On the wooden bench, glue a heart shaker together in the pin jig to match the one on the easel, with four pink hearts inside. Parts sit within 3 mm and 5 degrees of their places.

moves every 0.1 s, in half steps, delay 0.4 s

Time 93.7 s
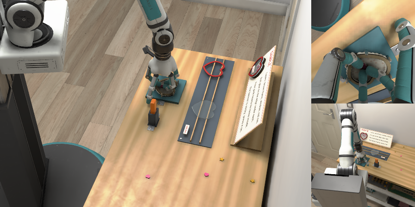C545 R506816589500600500597500475013t500485632i595469641m509511632r492511632l404469642e463661584

Ri501500498l498499498
R499494498l496499496
R499484498i502499498l497499497
R496468496
R493448490
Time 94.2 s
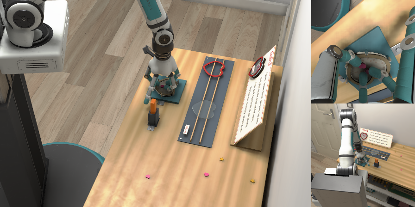C545 R506816589500600500597500475023t500480632i612464630m512516632r489516633l390464632e463661584

R487434478501498497500i501499499
R477430454501498493500
R466436432500498487500
R459448418498496479500
R460460415495496471500
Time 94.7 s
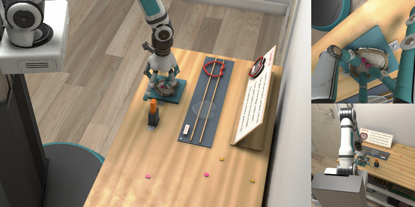C545 R506810589500600500597500475024t500480633i613463629m512516633r489516633l389464631e459656583

R464468415493498468500
R469476421491498469500
R476484429490498476500
R479488437488498481500
R481488431487500484500
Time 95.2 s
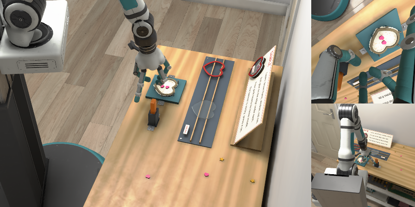C545 R498794571517599499596483478024t500480633i613463629m512516633r489516633l389464631e441642573

R478488417486500489500
R479490405484500495500
R482492397486500503500
R487496394488500508500
R494502394496500518500
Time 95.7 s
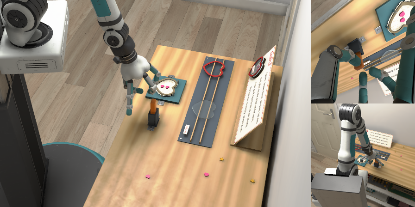C545 R492789552539592490590460483024t500480633i613463629m512516633r489516633l389464631e431637566

R498508394500498527500
R500512397509498531500
R503514400513498531500
R507522402515496530500
R509532406516496528500
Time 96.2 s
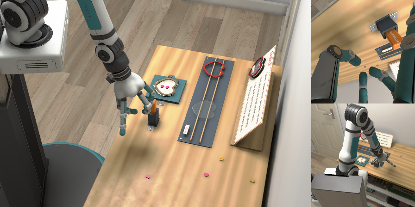C545 R488788524535592481592463488024t500480633i613463629m512516633r489516633l389464631e429638557

R511546411515498521500
R514556421510498515500
R511564441504498509500
R506562463
R501548484500500500500
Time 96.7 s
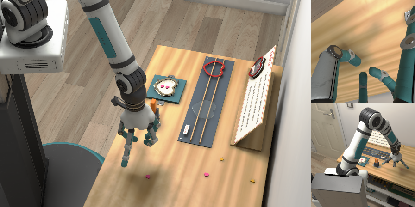C545 R489794498508600494599492488024t500480633i613463629m512516633r489516633l389464631e438649539

R500528496
R498512501
R499502503
hold
hold
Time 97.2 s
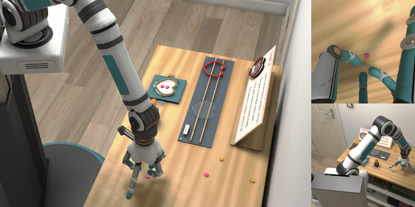C545 R491811483500600501599500489024t500480633i613463629m512516633r489516633l389464631e447666525

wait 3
R497496504
hold
R499498503
hold
hold
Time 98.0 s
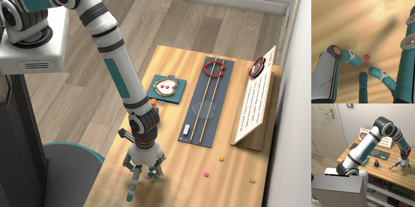C545 R492812483500600500599500489024t500480633i613463629m512516633r489516633l389464631e448667525

R504502507t500499500m501501500r499501500
R508510512
R507520510
R503528505
R501528502
